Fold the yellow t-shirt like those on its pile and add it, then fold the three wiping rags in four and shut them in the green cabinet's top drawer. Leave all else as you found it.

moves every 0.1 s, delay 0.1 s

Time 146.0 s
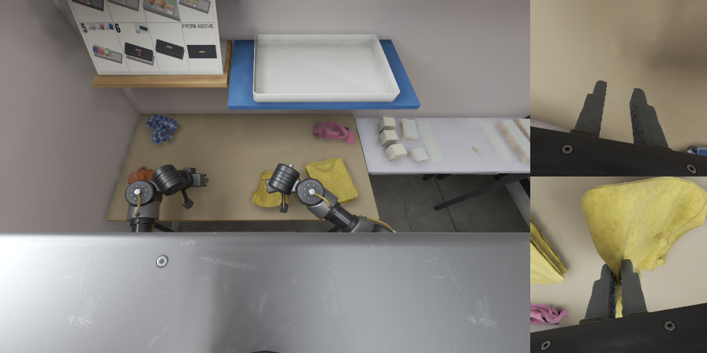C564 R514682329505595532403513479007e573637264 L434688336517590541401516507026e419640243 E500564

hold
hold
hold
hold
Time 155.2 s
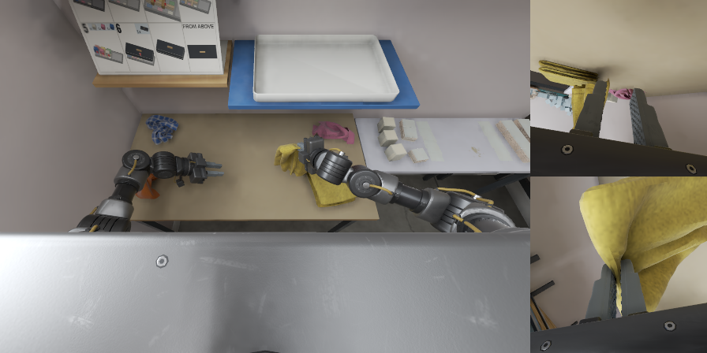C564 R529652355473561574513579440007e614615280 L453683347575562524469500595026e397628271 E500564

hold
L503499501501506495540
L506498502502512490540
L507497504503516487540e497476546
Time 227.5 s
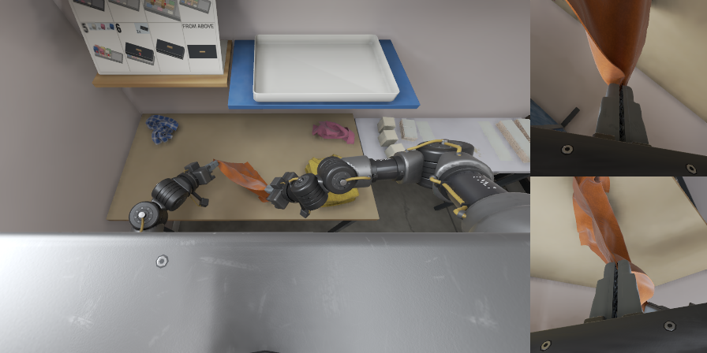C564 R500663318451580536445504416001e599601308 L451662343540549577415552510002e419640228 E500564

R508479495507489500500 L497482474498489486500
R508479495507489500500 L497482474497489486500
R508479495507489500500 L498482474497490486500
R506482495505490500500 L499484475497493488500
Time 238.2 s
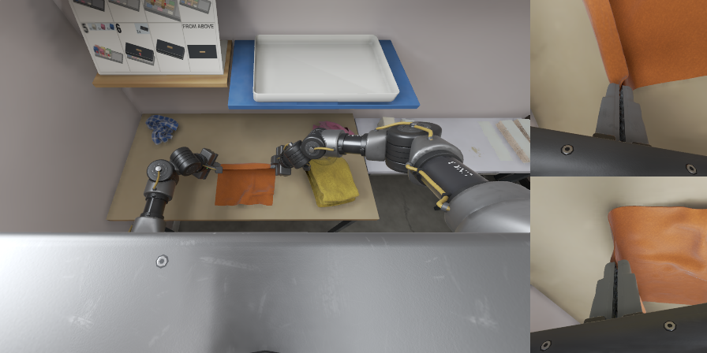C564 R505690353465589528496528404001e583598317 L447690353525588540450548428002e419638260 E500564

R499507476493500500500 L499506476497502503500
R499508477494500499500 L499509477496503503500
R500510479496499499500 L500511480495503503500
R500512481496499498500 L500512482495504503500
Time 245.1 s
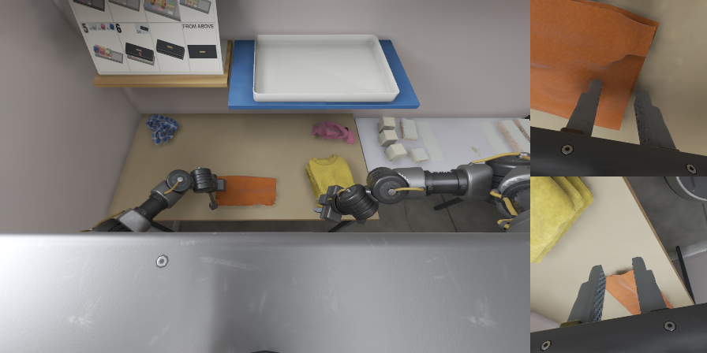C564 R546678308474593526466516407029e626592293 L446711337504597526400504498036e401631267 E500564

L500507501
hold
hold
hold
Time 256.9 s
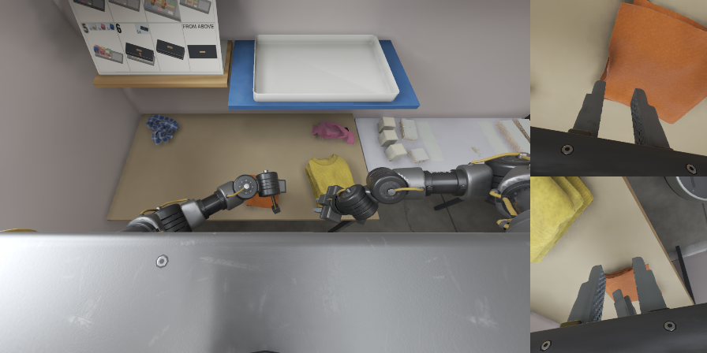C564 R545678308474593526466516407029e626592293 L505698333511594534401511501028e433633277 E500564

hold
hold
hold
L490504501498501499514
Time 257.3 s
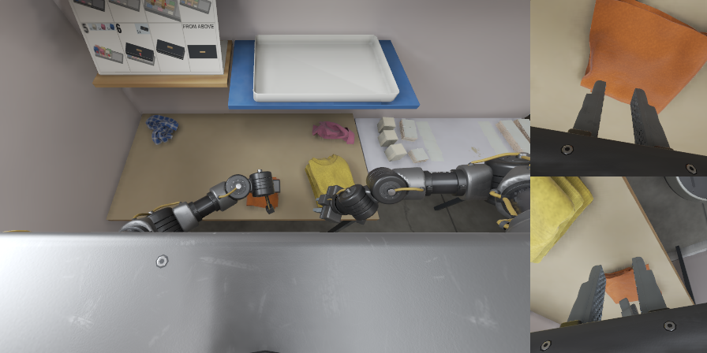C564 R545678308474593526466516407029e626592293 L500696332509594534400509501028e430634276 E500564

L479508502497502498500
L471511503496503497500
L471511504496503497500
L471511504495503497500
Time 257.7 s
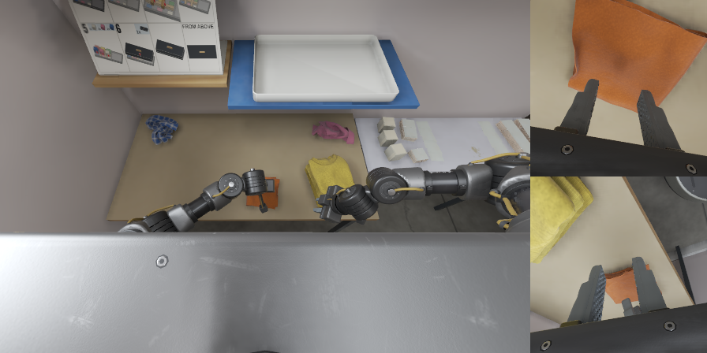C564 R545678308474593526466516407029e626592293 L494698333511595531401511503042e426635273 E500564

L473511504495503498500e489500497
L480512503e491499501
L488513503
L493514502
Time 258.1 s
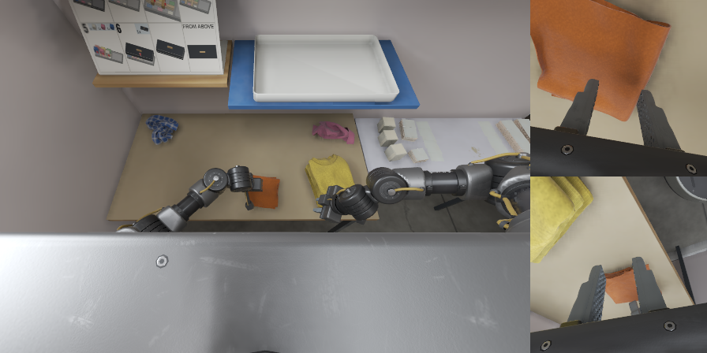C564 R545678308474593526466516407029e626592293 L484703335515596525401514506042e422635271 E500564

L495514502
L497512502
L498510501
L500508501
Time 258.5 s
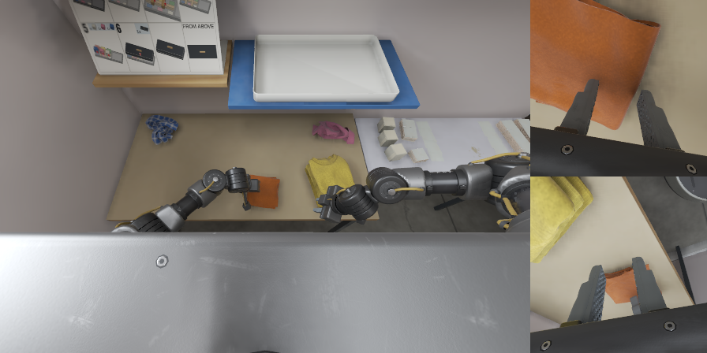C564 R545678308474593526466516407029e626592293 L482708335515596524401514506042e421635272 E500564

L500508501
L500507501
L500507501
hold
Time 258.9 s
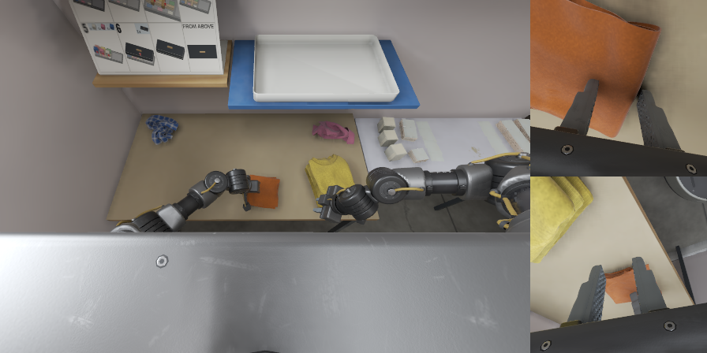C564 R545678308474593526466516407029e626592293 L482711336515596525401514506042e422635272 E500564

L500502500
hold
hold
L501501500500501500497
L501501500500501500496
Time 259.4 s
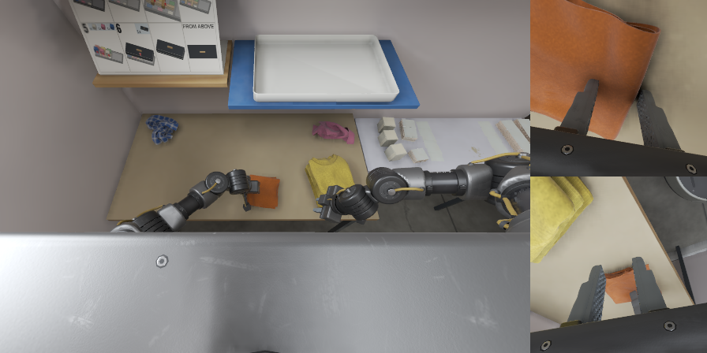C564 R545678308474593526466516407029e626592293 L482712336515596525401514506042e422634273 E500564

L502501500
L502501500500500499500
L502501500500500499497
L503501500
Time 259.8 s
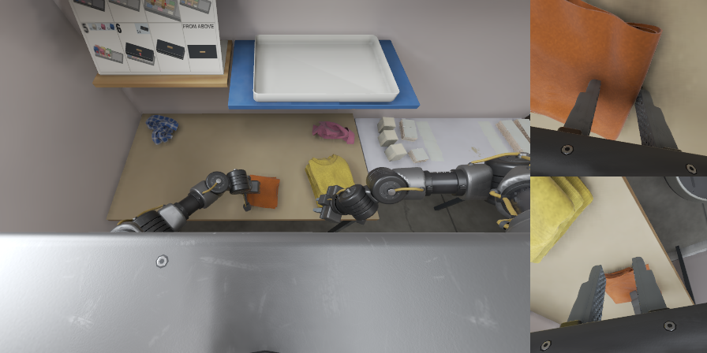C564 R545678308474593526466516407029e626592293 L482712336515596525401514507035e422634273 E500564

L502501500500500500497
L503501500
L502500500500500500497
L503500500500500499500
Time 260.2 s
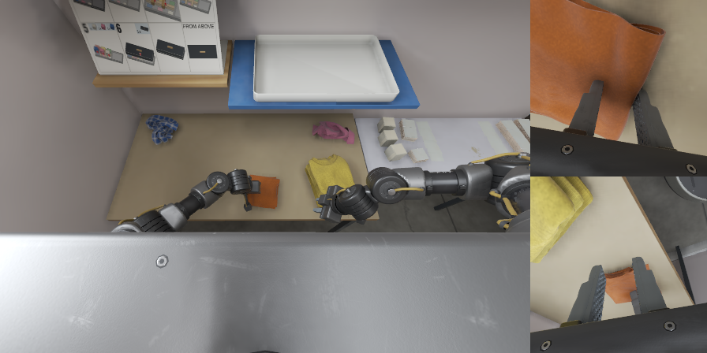C564 R545678308474593526466516407029e626592293 L483712336515596525401514507030e423634273 E500564

L502500500500500499497
L502500499
L501500499500500500497
L502500499
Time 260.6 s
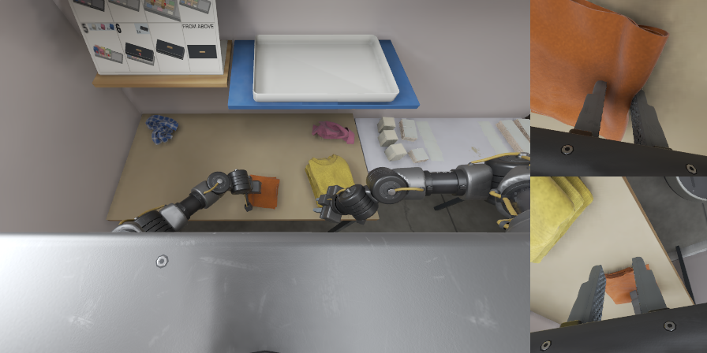C564 R545678308474593526466516407029e626592293 L484712336515596524401514507024e423634273 E500564

L502500500500500500497
hold
L501500500500500500497
L501499500
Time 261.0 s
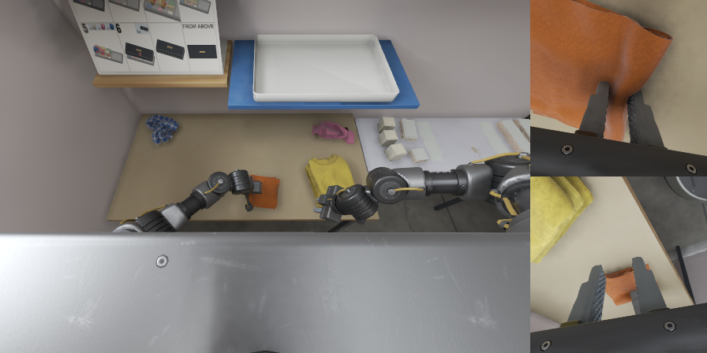C564 R545678308474593526466516407029e626592293 L484712336515596524401514507018e423634273 E500564

L502499500500500500497
hold
L502500500500500500497
hold
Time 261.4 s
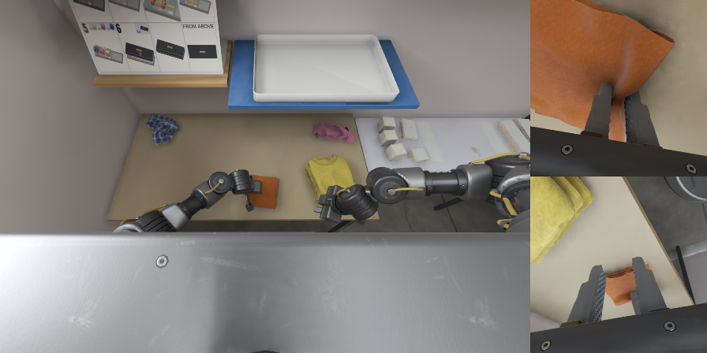C564 R545678308474593526466516407029e626592293 L485712336515596524401514507012e424634273 E500564

L502500499500500500497
hold
L502500500500500500497
hold
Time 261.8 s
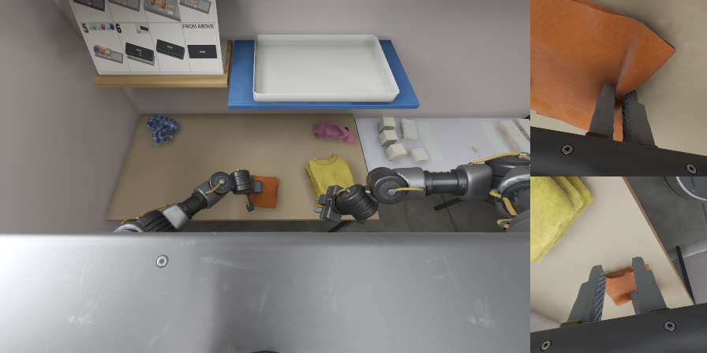C564 R545678308474593526466516407029e626592293 L486712335515596524401514507008e424635273 E500564

hold
hold
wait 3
L504492500501500501500
L508484500502499502500
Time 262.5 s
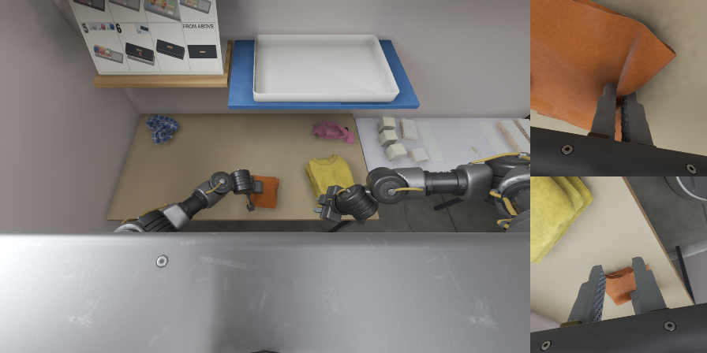C564 R545678308474593526466516407029e626592293 L486712336515596524401514507008e424634273 E500564

L511478500502499502500
L511478499502499502500
L511478500502500502500
L511478500503500503500
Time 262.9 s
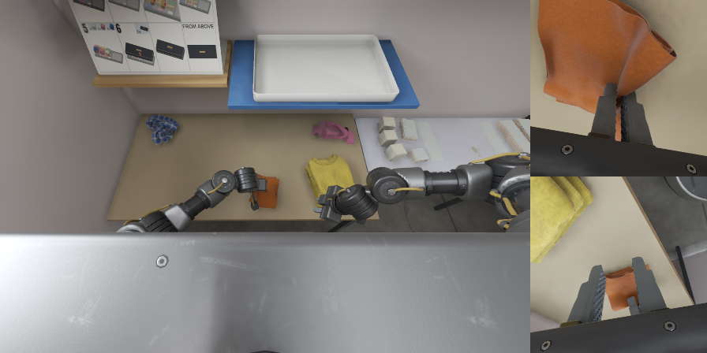C564 R545678308474593526466516407029e626592293 L490703335512595527401511506007e426635273 E500564

L509478499503500502500
L507479498504499501500
L505480496505499500500
L505481496506499501500
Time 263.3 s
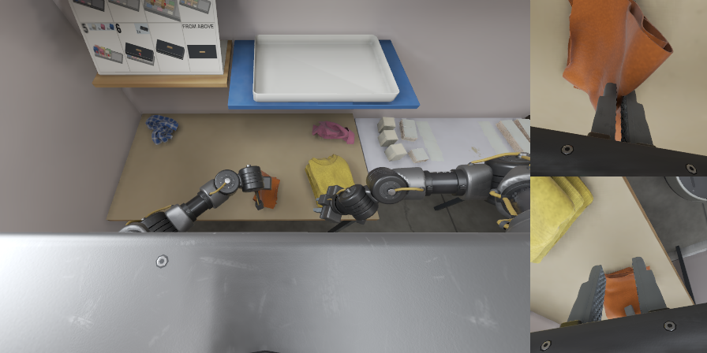C564 R545678308474593526466516407029e626592293 L493696335510594531401509506007e427635272 E500564

L504480497506499501500
L505480497505499500500
L505481497505499500500
L505480496505499500500
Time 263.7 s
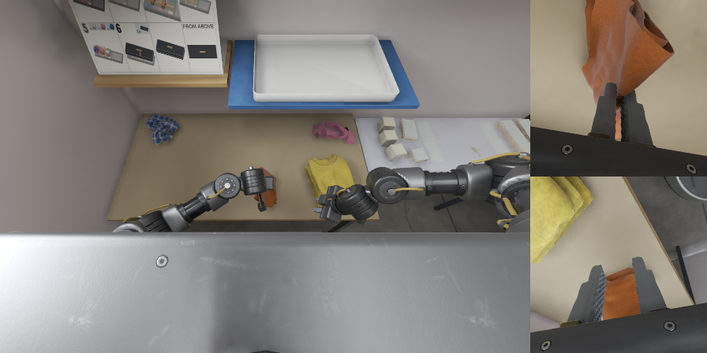C564 R545678308474593526466516407029e626592293 L495688334509592538400508505007e424634273 E500564

L501479496507499500500
L498478495508498500500
L496478494508498499500
L495478494508498499500
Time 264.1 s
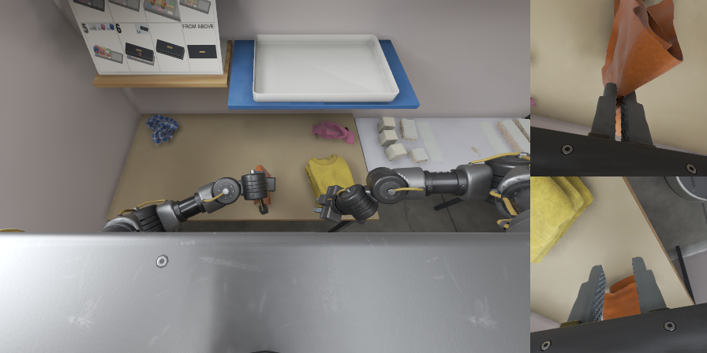C564 R545678308474593526466516407029e626592293 L495679332508587548400508504007e417631279 E500564

L495478493509498499500
L496479494508498499500
L497487496505499500500
L499494498502500500500
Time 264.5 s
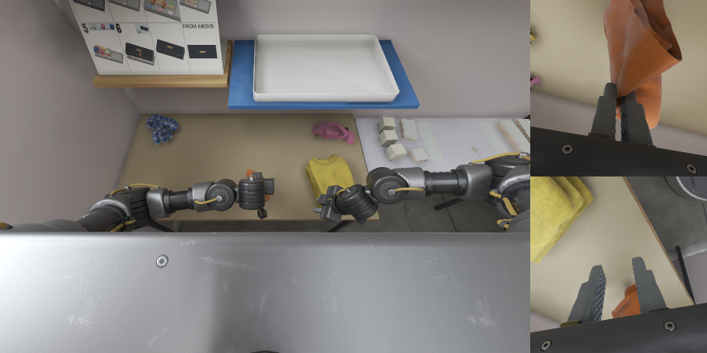C564 R545678308474593526466516407029e626592293 L493672330509582556400509502007e412625288 E500564

hold
hold
hold
hold
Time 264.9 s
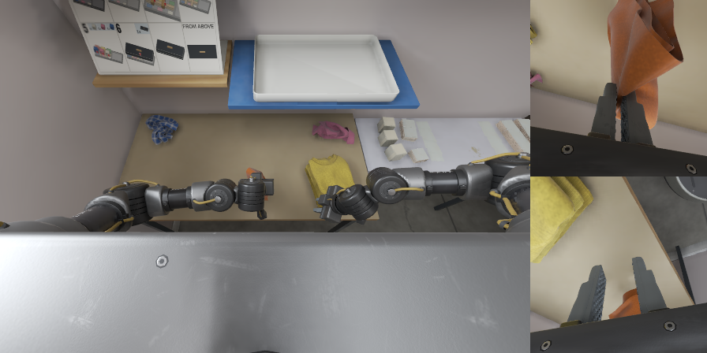C564 R545678308474593526466516407029e626592293 L493672329508582557400508503007e411623290 E500564

hold
hold
hold
hold
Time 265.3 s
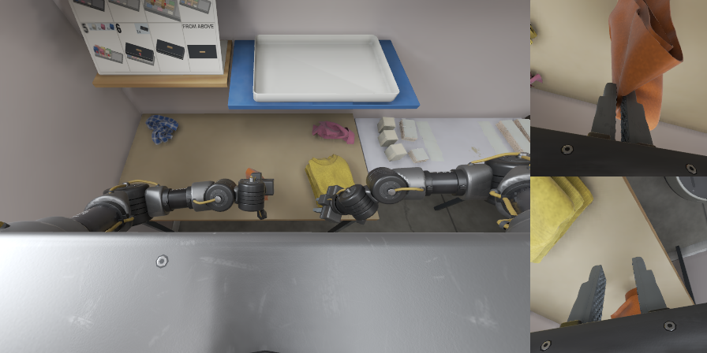C564 R545678308474593526466516407029e626592293 L493672329508582557400508503007e411623290 E500564

hold
hold
hold
hold
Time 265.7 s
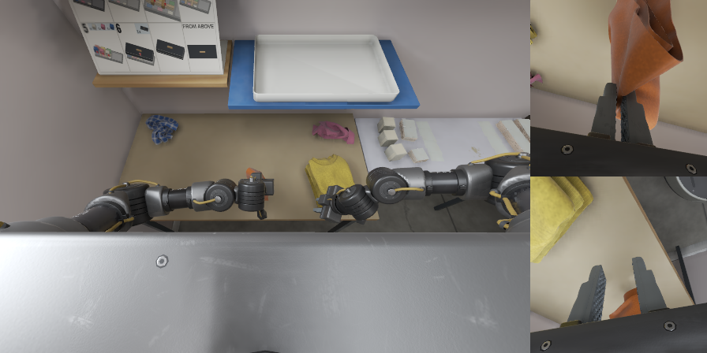C564 R545678308474593526466516407029e626592293 L493672329508582557400508503007e411623290 E500564

hold
hold
hold
B498500500
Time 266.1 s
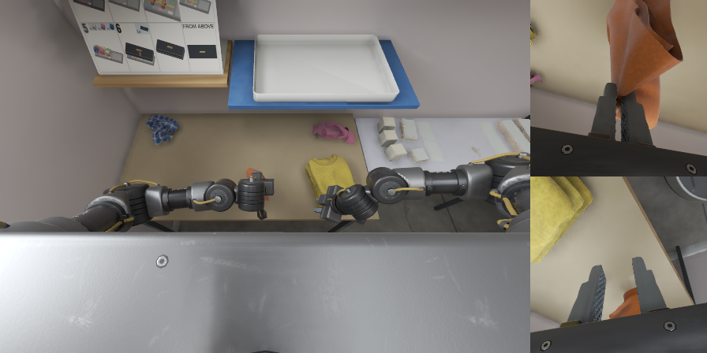C564 R545678308474593526466516407029e626592293 L493672329508582557400508503007e411623290 E500564

B493500500
B485500501
B477500503
B469500507
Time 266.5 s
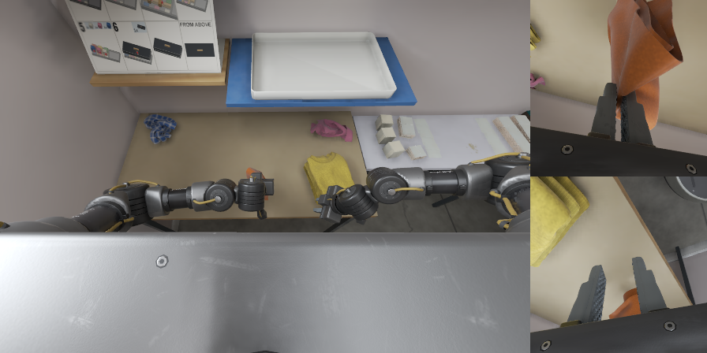C564 R545678307474593525466516407029e626592292 L493672329508582557400508503007e411623289 E500564

B461499509
L499499498 B454499510
B448499508
B441498507
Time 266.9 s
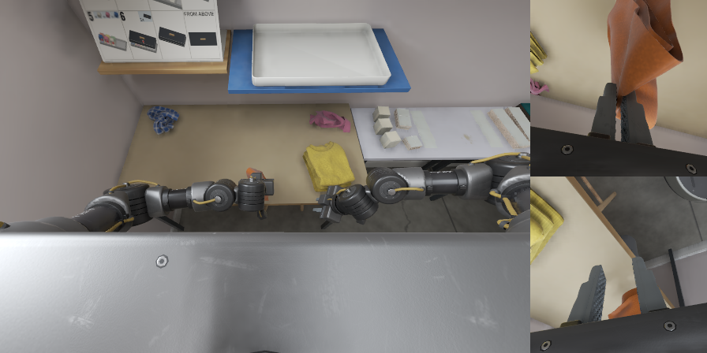C564 R545678307474593526466516407029e626592292 L493672329508582557400508503007e411623289 E500564

B437498506
B432498505
B429498502
B427498502
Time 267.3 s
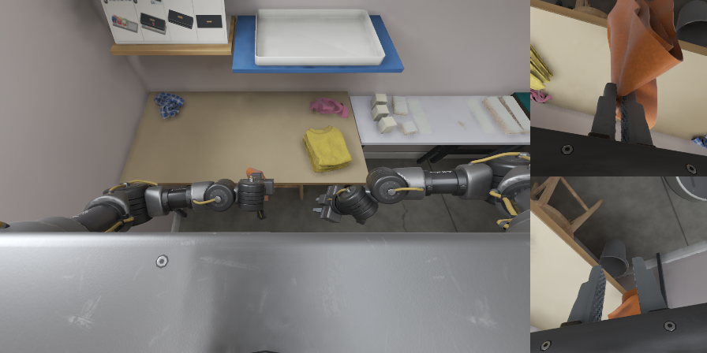C564 R545678308474593526466516407029e626592293 L493672329508582557400508503007e411623290 E500564

B424498500
B424499499
B423499498
B425499499
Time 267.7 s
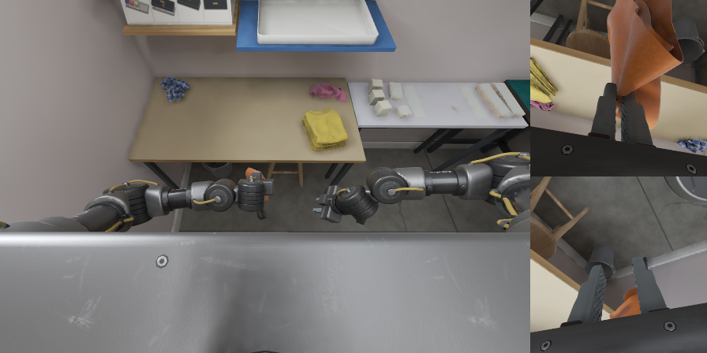C564 R545678308474593526466516407029e626592297 L493672329508582557400508503007e411623294 E500564

B426499499
B429499499
B433499498
B438499498
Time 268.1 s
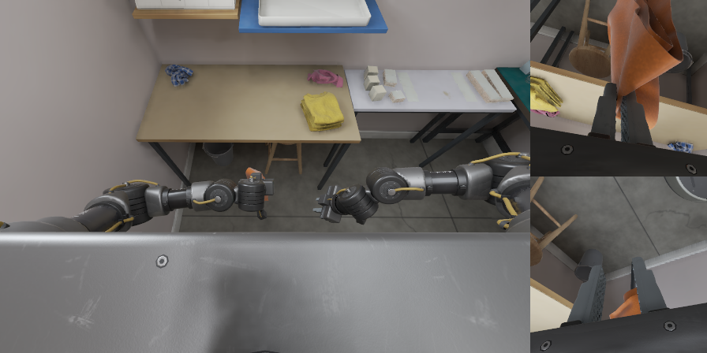C564 R545678308474593526466516407029e626592294 L493672330508582557400508503007e411623291 E500564

B443499498
B449499498
B456499498
B462500498
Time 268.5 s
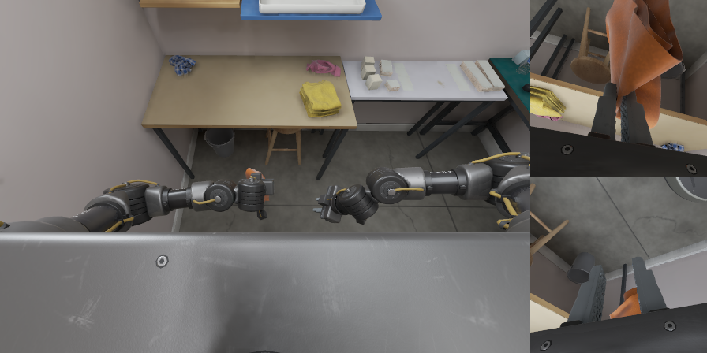C564 R545678308474593526466516407029e626592294 L493672330508582557400508503007e411623291 E500564

B470500498
B478500499
B486500500
hold
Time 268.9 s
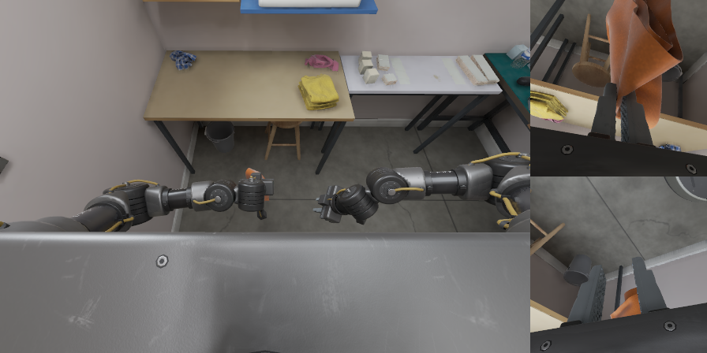C564 R545678308474593526466517407029e626592295 L493671330508582557400508503007e411623292 E500564

B499500499
B500500497
B500500493
B500500488
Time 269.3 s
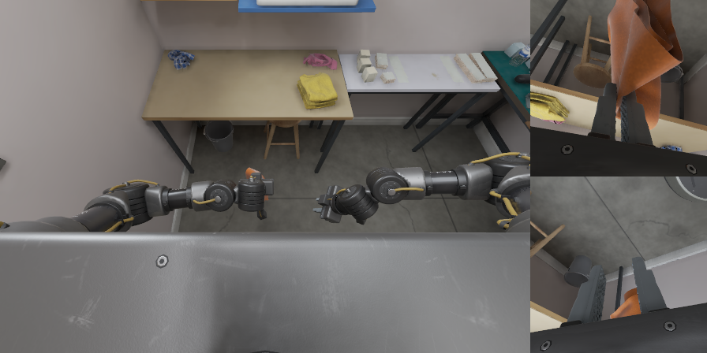C564 R545678307474593526466516407029e626592293 L493672329508582557400508503007e411623290 E500564

B500500483
B500500479
R501500500 B500500475
B500500471
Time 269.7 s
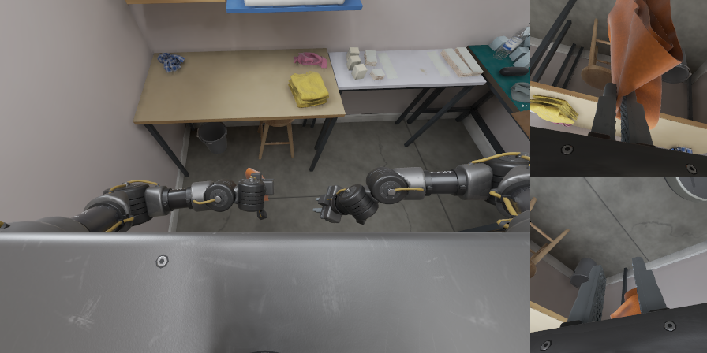C564 R545678308474593526466516407029e626592293 L493672329508582557400508503007e411623290 E500564

L501500500 B500500467
B500500463
B500500459
B500500456
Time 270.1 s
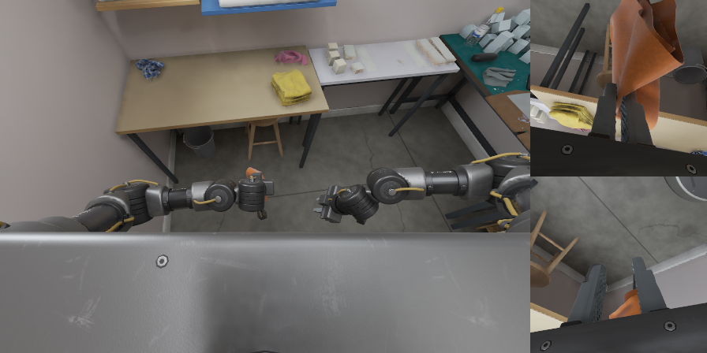C564 R546678308474593526466516407029e626592293 L493672329508582557400508503007e412623290 E500564

B500500452
B500500449
B500500445
B500500442
